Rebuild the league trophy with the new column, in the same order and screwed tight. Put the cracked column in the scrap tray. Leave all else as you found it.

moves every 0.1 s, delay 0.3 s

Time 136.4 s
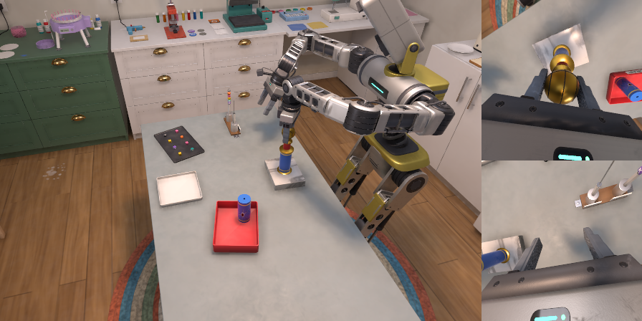C540 R529704579458590491478500598076e582655650 L549699520500600500452500412051e588638460

L500501500500535500500
L500501500500534500500
L500501500500534500500
L500501500500534500500
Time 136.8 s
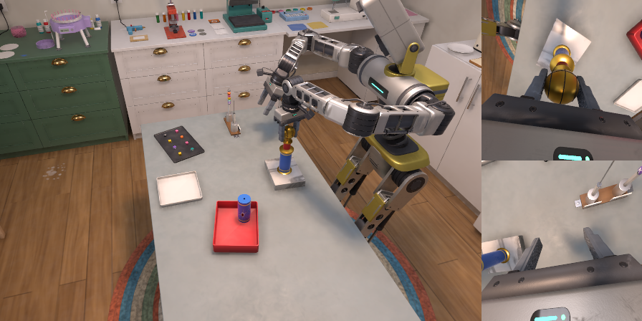C540 R529704579458590491478500598076e582655650 L549699520500600500406500466051e588640459

L500501500500534500500
L500501500500534500500
L500501500500534500500
L500501500500534500500
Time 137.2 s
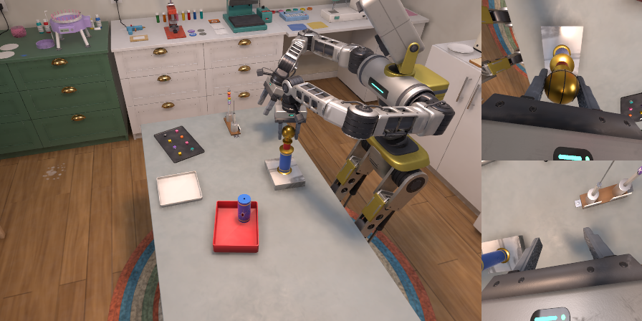C540 R529704579458590491478500598076e582655650 L549699520500600500400500509051e588641459

L500501500500535500500
L500501500500534500500
L500501500500526500500
L500501500500518500500
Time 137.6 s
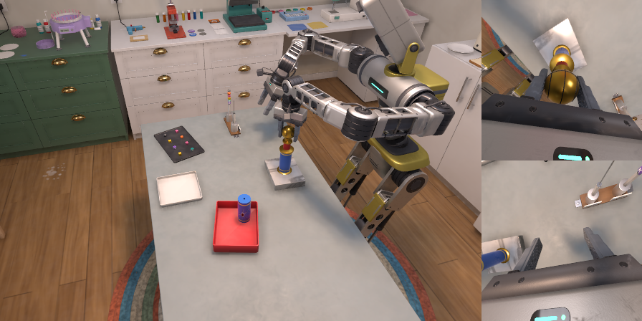C540 R529704579458590491478500598076e582655650 L549699520500600500421500561051e588643459

L500500500500495500500
hold
hold
hold
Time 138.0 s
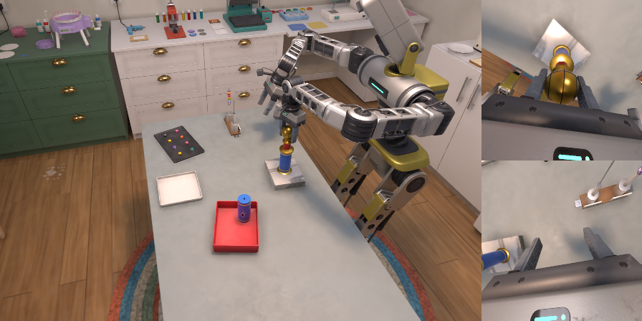C540 R529704579458590491478500598076e582655650 L549699520500600500442500582051e588644459

hold
L500500500500498500529
hold
hold
hold
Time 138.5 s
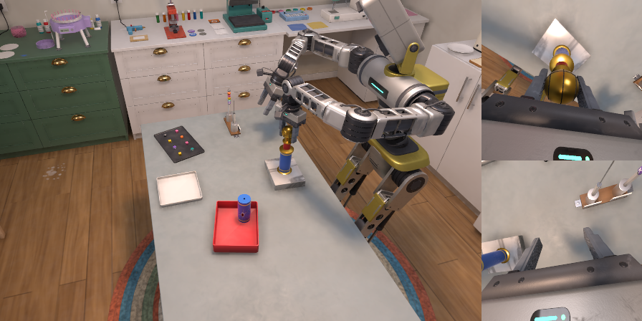C540 R529704579458590491478500598076e582655650 L549699520500600500436500577051e588644459

L500498500
L500492500
L500484500
L500474500
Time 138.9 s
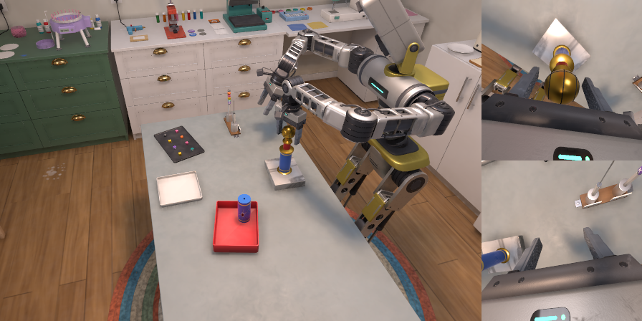C540 R529704579458590491478500598076e582655650 L549699520500600500435500576080e588644459

L500466500
L500459500
L500457500
L500460501
